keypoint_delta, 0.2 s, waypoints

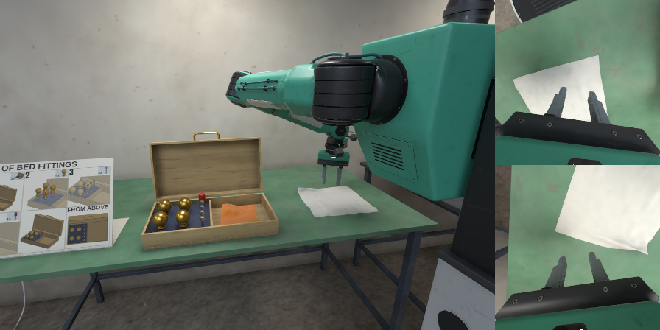R 425 367 1162, 1 100 1, -78 1 -62, 41. L 322 363 910, -1 100 1, -95 -1 32, 40. Base. Camera 494, -1 30 95, 100 2 0

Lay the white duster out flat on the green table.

R484504490503500495493500509 L516504493499501494502501507 B500500500
